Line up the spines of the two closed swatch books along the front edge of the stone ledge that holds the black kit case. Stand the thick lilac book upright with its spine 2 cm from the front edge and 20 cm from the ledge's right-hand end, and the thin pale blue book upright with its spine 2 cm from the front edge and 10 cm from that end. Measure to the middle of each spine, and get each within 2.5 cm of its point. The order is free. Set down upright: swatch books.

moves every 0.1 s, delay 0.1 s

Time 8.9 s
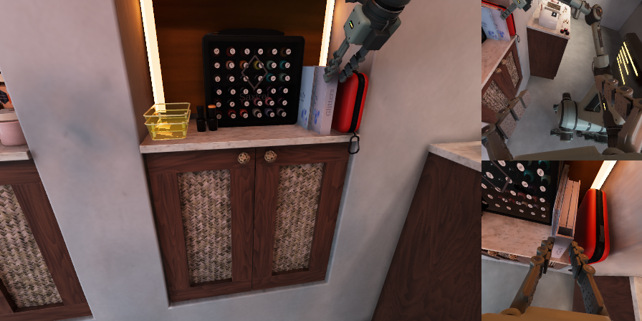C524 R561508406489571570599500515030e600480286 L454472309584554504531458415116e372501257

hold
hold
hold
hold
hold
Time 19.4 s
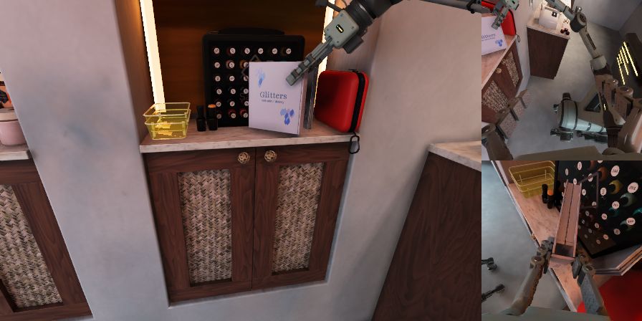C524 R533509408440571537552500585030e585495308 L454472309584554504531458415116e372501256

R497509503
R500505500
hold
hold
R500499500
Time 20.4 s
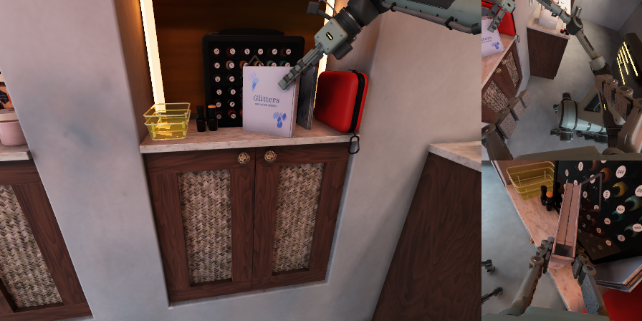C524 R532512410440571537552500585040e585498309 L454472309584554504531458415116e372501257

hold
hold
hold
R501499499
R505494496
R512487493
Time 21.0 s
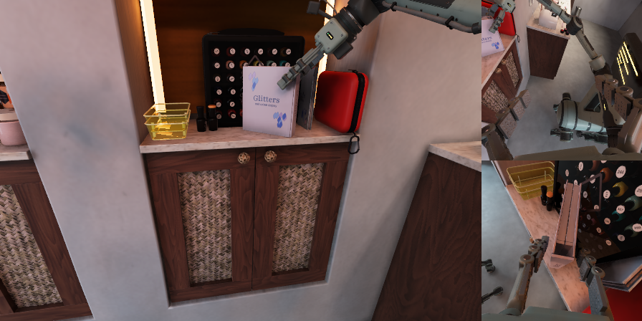C524 R533511409440571537552500585052e586498309 L454472309584554504531458415116e372501256

R519479490500501500500
R523475488501502501500
R521478490503507502500
R518487493504513503497
R513494497505515504500
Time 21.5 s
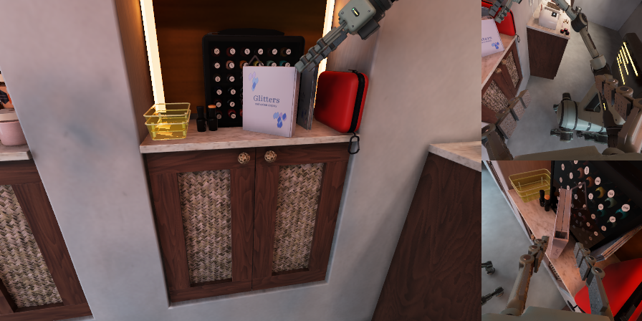C524 R543500404442568546561498579052e596494300 L454472309584554504531458415116e372501257

R510497499505515505500e528504480
R509498500505515505496e524504482
R510498500505515504496e520501482
R509497499505515504500e517499482
R509498499505516504500
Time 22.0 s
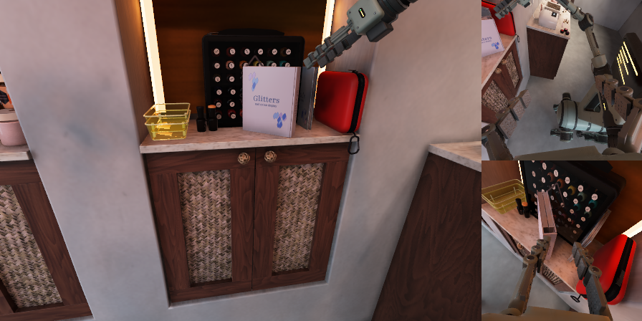C524 R548499404454557568582497558045e609495290 L454472309584554504531458415116e372501257

R510498499505516504500
R509498499505515505497
R508499502506515504500
R507501506506515504500
R505503510506514503500
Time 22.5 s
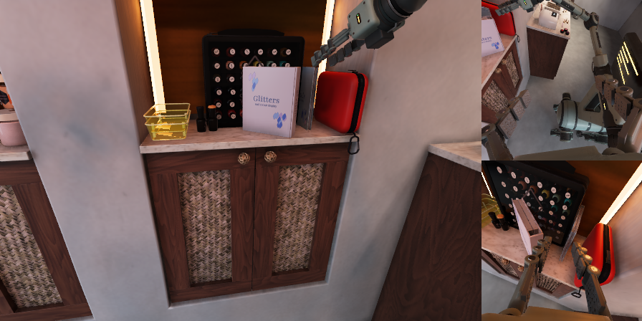C524 R553499404472546584595499531042e613492282 L454472309584554504531458415116e372501257

R503504513507513502500
R501504512506510502500
R501503509504507502500
hold
R500500501
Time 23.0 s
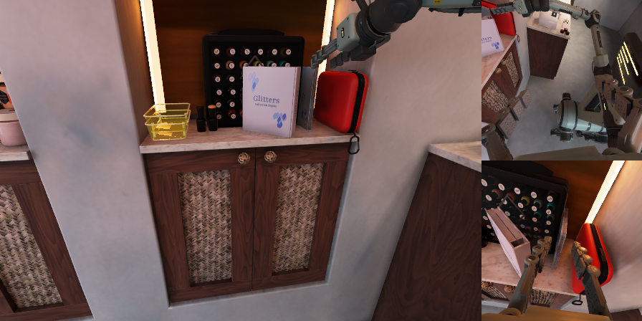C524 R554500410485537592599500516042e610488283 L454472309584554504531458415116e372501256

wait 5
R500501500
hold
hold
hold
R499505507
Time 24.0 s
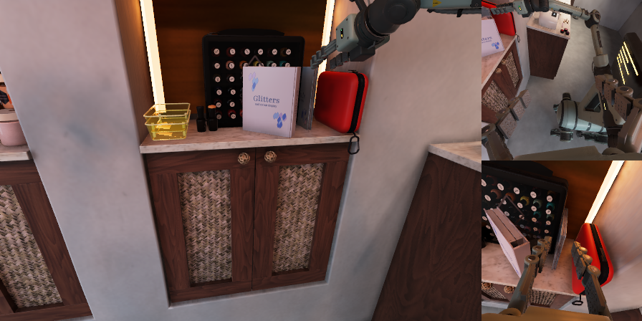C524 R554501410485538591599500516042e610488283 L454472309584554504531458415116e372501257

R498510514e494504511
R497516521e490506516
R496518525
R495516526
R496513524
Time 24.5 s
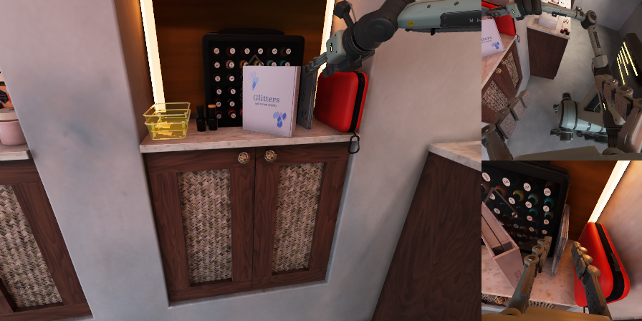C524 R552509422485538591599500516042e604490291 L454472309584554504531458415116e372501257

R497509520
R497506515
R498503508
hold
hold
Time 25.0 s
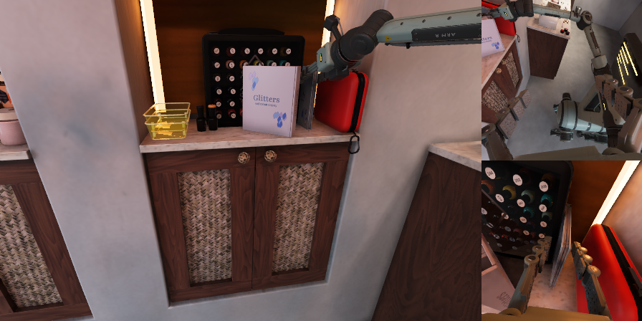C524 R551511428485538591599500516042e599491296 L454472309584554504531458415116e372501257

R500500500500500500460
R500500500500500500460
R500500500500500500460
hold
R500500500500500500466
hold
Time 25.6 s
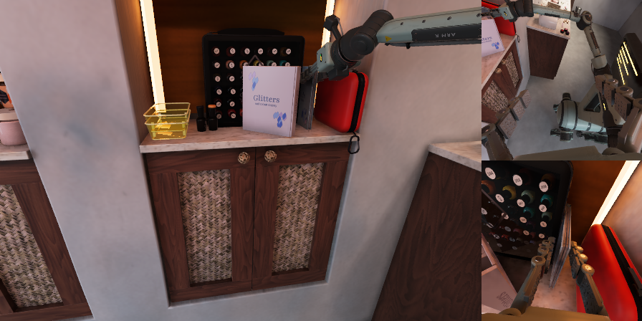C524 R551511428485538591599500516015e599491296 L454472309584554504531458415116e372501257

hold
hold
hold
hold
R501496492
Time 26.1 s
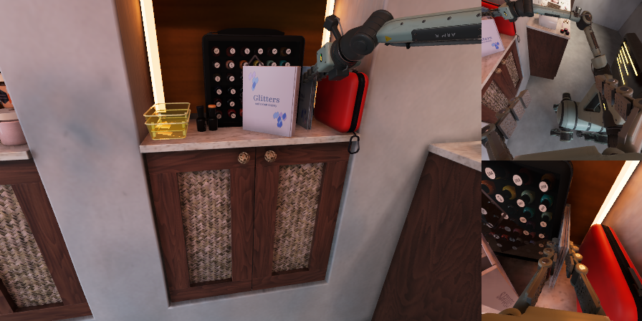C524 R551511428485538591599500516013e599491296 L454472309584554504531458415116e372501257

R503492482 L500500500500500500497
R506491469e522499479 L502502502502502502500
R507494458501500500500e529502473 L505505506503505504489
R508498453e532506469 L508509511505508507500
R508498450e532509467 L509511515507509509482
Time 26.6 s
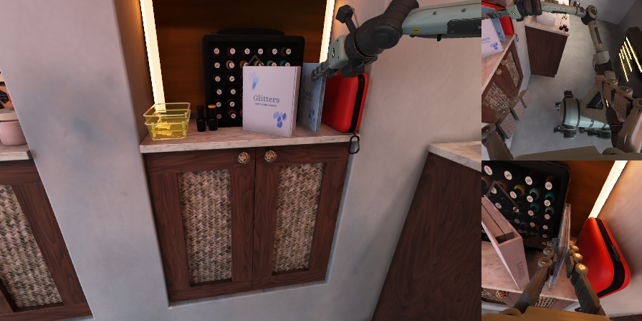C524 R554509410486537592599500515013e611491284 L456474312581559500527464411109e375499261

R508498449e530513468 L511512516507510510500
R508498449e528517469 L512513516507511510492
R507499449e527522471 L511513517508512510500
R505499450500499500500 L511513517508512510490
R497501452500494500500 L511513517508511511500
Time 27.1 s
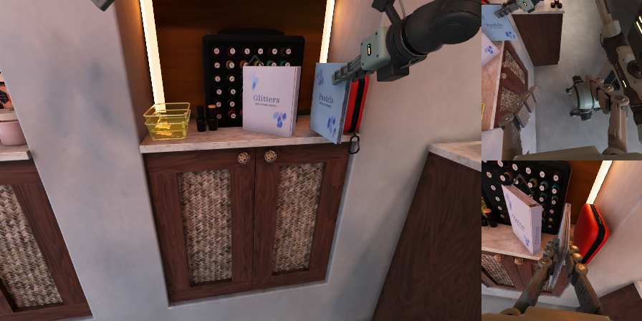C524 R558509382485538591599500516013e627502267 L462481321568573494511481402085e386494272

R487504455500489500500 L511513517508511511490
R478506466500486500500 L511513518508511510500
R471507477501483500500 L511513518508511510490
R468508484501482501500 L510513518508511510500
R469508485500482501500 L511513517508511510490
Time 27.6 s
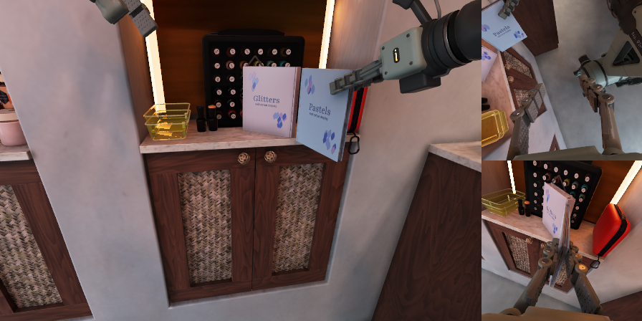C524 R545512365461538584591500542013e632512261 L468488331550586493492496400067e399490281

R469507484500482500500 L511513517509511510500
R468507484501482500500 L511513517509511511490e523490507
R469508484501482500500 L511512518508511510500e523489505
R469508484501482500500 L511512518508511510491e523489505
R469507484501482501500 L514514519508511511500e525489505
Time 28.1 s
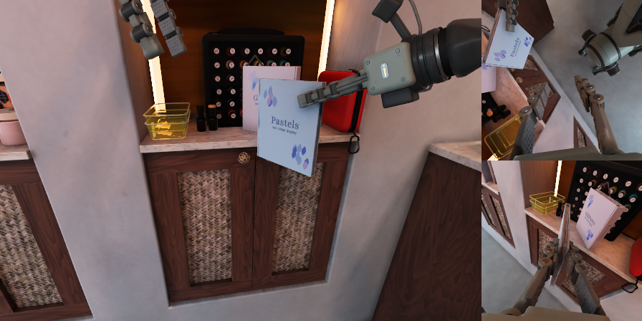C524 R528517356435538566572500570013e632512263 L474495340531595498470508405046e412485285

R469507484500482501500 L518514519507510512496e531487504
R471507485500483500500 L527514519505508512500e541488507
R473507486501484500500 L533513519502505512500
R479505489501488501500 L536512517500502512500
R486503493500492501500 L536512515500500510500
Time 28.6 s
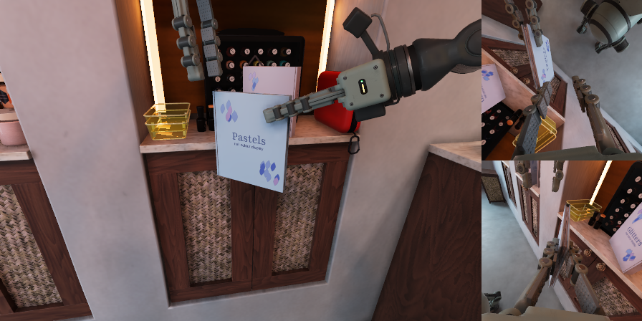C524 R513521348419538544548500588013e629510269 L489503351509600500456504410042e438481290

R493501496500496501500 L529509511500500508500
L519506508500500506500
L510502504
L503500501
L500500500500500500500
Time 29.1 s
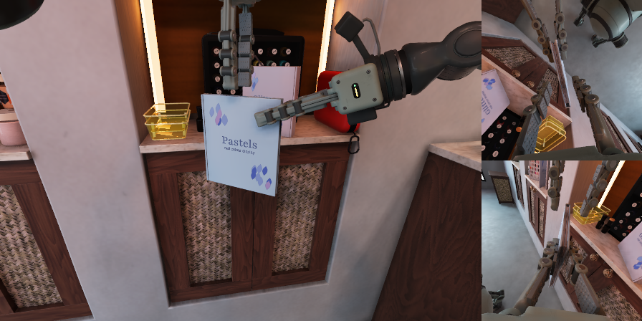C524 R511521347417538541545500590013e628510270 L498506354500600500456500410042e456483291

hold
R500499500501500501500
hold
hold
L500508500
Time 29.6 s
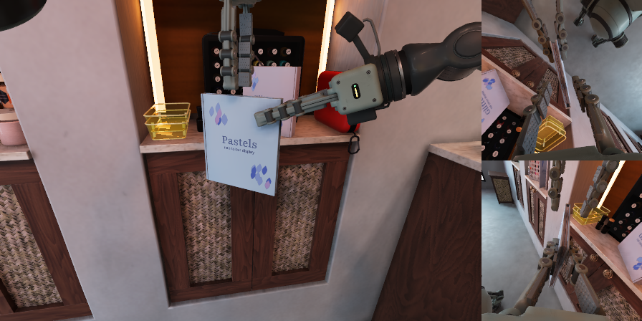C524 R511521347417537541545500590013e629510270 L498506354500600500456500410042e456483291

L500518500
L500525500
L500527500
L500524499e483504503
L499519500
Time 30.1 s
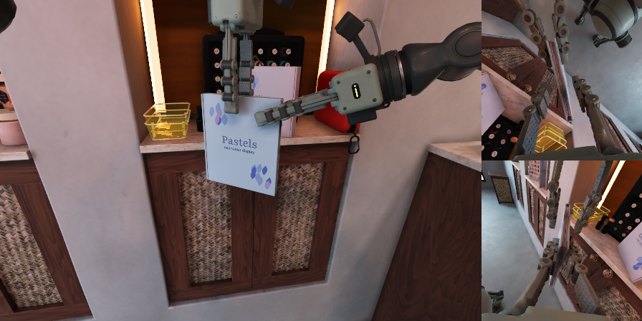C524 R511521348417537541545500590013e629510270 L498519354500600500456500410042e446486294

L500509500
hold
hold
L500500499500500500460
L500500500500500500460
L500500500500500500460
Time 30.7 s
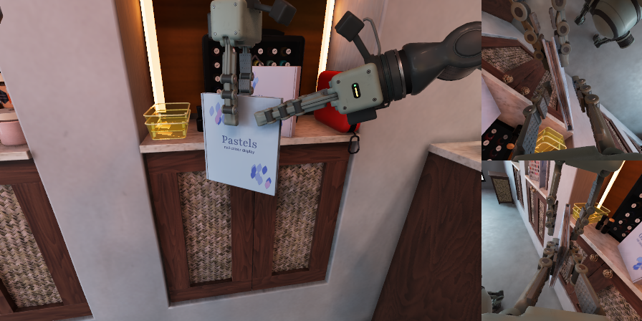C524 R511521348417537541545500590013e628510270 L498520354500600500456500410042e444486294

hold
hold
L500500500500500500463
hold
hold
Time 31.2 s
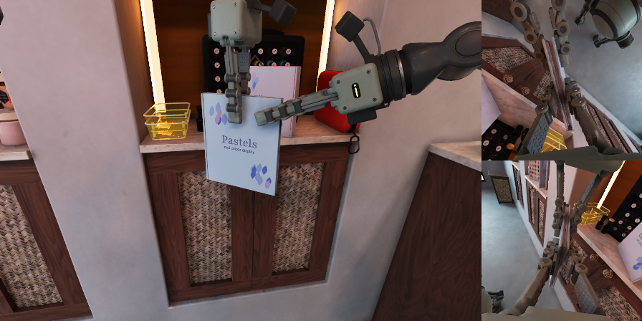C524 R511521348417537541545500590013e628510270 L498521354500600500456500410013e444486294

hold
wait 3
R500500499500500500529
hold
hold
hold
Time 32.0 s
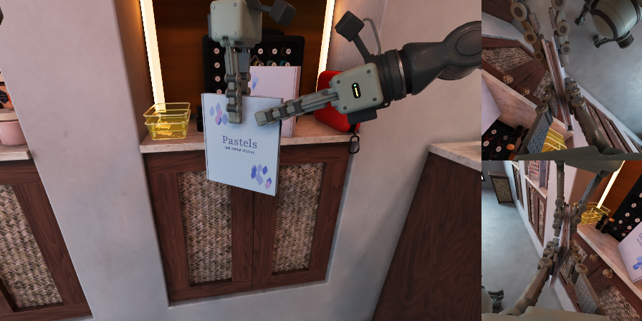C524 R511521347417537541545500589015e628510270 L498521354500600500455500410013e444486294

hold
hold
hold
hold
R503499499
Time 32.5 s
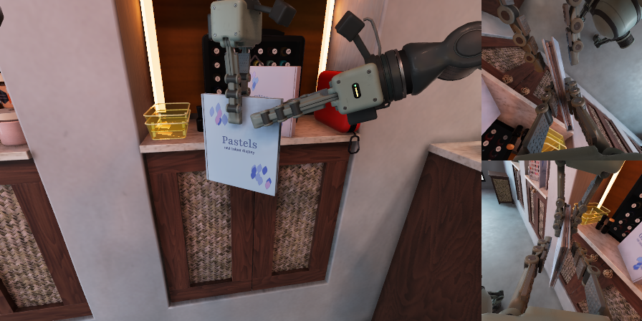C524 R511521347417537541545500589042e629510270 L498521354500600500456500410013e444487294

R509497496
R516493492
R523489489
R527488487
R527488487
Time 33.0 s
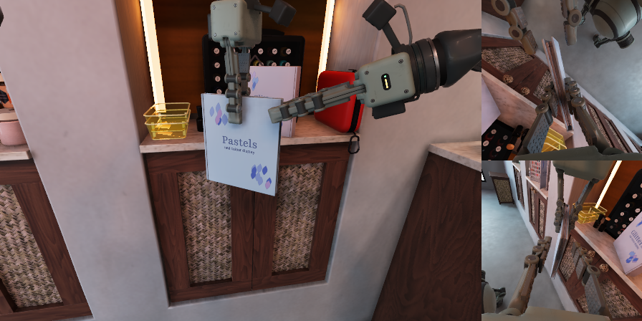C524 R521517343417537542545500589042e633518263 L498521354500600500456500410013e444487294

R523489488 L500499500500496500500
R517492491 L500499500500488500500
R510496495 L500499500500478500500
L500499500500468500500
R500499500 L500499500500459500500
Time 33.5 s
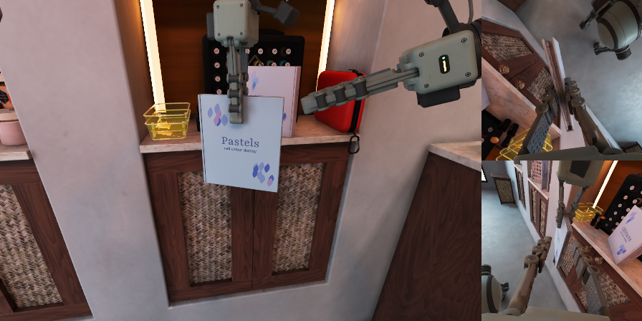C524 R529513339417537541545500589042e635524258 L498521354500600500494500400013e444486294

L500499500500452500500
R500500500 L500499499500448500500
L500499500500446501500e502492493
L500499500500446501500
L500499500500446500500
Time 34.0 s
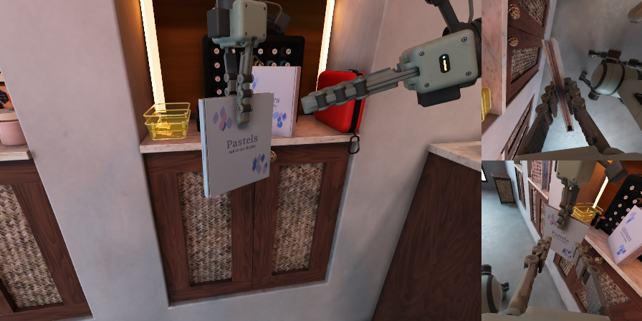C524 R529513339417537541545500589042e635524258 L498521354500600500574500433013e445483292

L500499500501446500500
L499499500500446500500
L500499499500447500500e505492494
L500499500500447500500
L500499500500449501500
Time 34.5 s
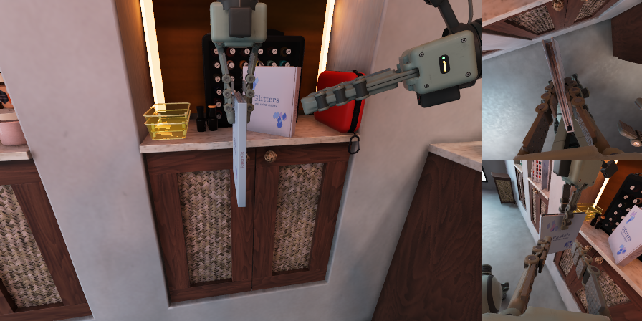C524 R529513339417537541545500589042e635524258 L498521354500600500596500528013e447479289

L500499500500451501500
L500499499500458500500
L500499499500466500500
R496502502 L499499500500474500500
R489505505 L500499500500482500500
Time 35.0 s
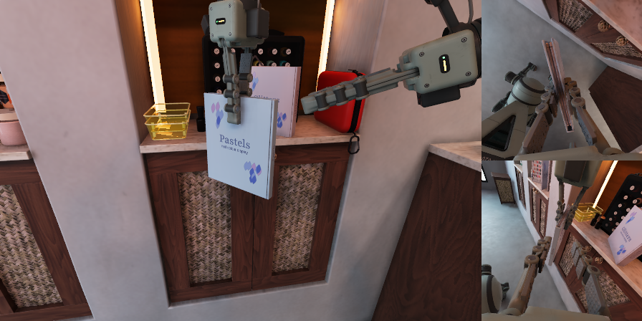C524 R528514339417537541545500589042e635524259 L498521354500600500553500585013e449477287

R482507508 L500499500500489500500e503497497
R476509511e492483516
R474511513
R473511513
R476509511
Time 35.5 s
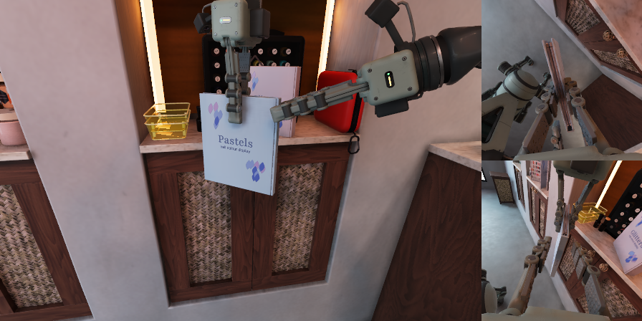C524 R516519345417537541544500590042e631514267 L498521354500600500544500590013e450476287

R481508509500500500500
R488505506
R495502503
hold
hold
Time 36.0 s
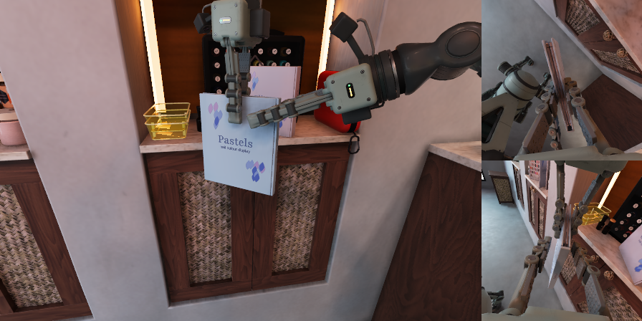C524 R510521348417537541544500590042e628509272 L498521354500600500544500590013e450476287

R500500499500500500460
R500500499500500500460
R500500500500500500460
hold
R500500500500500500466
hold
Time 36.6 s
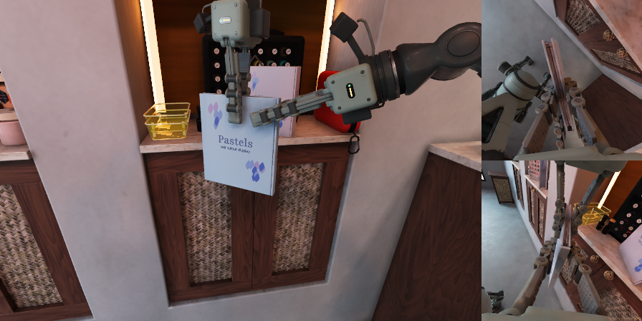C524 R510521348417538541545500590014e628509271 L498521354500600500544500590013e449476287

hold
hold
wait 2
L500499500500500500532
hold
hold
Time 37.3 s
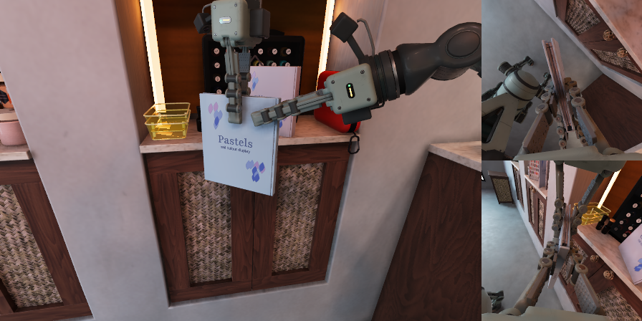C524 R510521348417538541545500589013e628509271 L498521354500600500545500589013e449476287

hold
L500500500
hold
hold
hold
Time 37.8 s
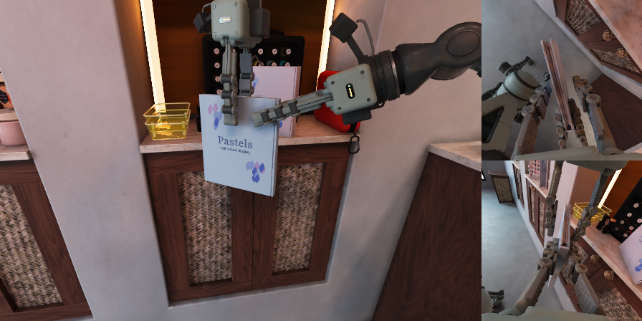C524 R510522348417538541544500590013e628509272 L498521354500600500545500590045e450476287

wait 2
L500491500
L499481500500500500503
L497470498501500498500
L492465495501499496512
L479471490501500491500
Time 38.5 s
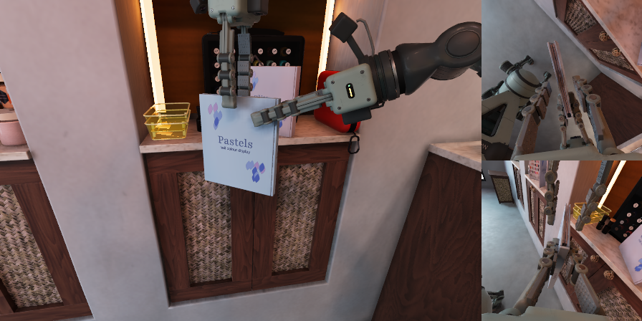C524 R510521348417538541544500590013e627509272 L497509353502600501544498590048e451475285

R501499500 L467482484502500487520
R506497503500503500500 L460490480502500484500e426485473
R515495507500507500500 L461493479502500483512
R525493511501512500500 L464494481502500484500
R532491515501515501500 L467495483502500486507
